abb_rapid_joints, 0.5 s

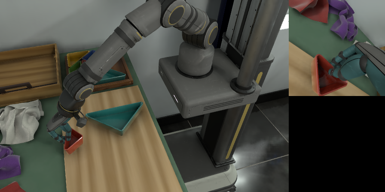R joints -35 46 -17 82 -6 30 39, 578 189 844, -15 3 -99, 98 -15 -15, 0, tips 13 32 104, 20 44 105, 5 44 105. Torso joints 516. Base. Camera 473 723 1486, -20 -70 -69, -96 28 0
MoveAbsJ [-34.9,45.6,-17.1,81.5,-6.1,30.3,38.6], vmax, fine, tool0;
g_MoveTo 0.0;
Set_thumb [12.5,32.5,104.3];
Set_index [20.4,43.9,105.4];
Set_middle [5.4,44.1,105.4];
Set_torso [515.8];
Set_base [0.0,0.0,0.0];

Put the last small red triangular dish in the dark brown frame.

MoveAbsJ [-34.6,43.3,-16.9,80.3,-6.1,34.3,37.4], vmax, fine, tool0;
g_MoveTo 0.3;
Set_thumb [14.4,49.8,97.5];
Set_index [18.0,35.5,102.0];
Set_middle [4.5,35.3,101.0];
Set_base [0.1,-0.1,0.0];
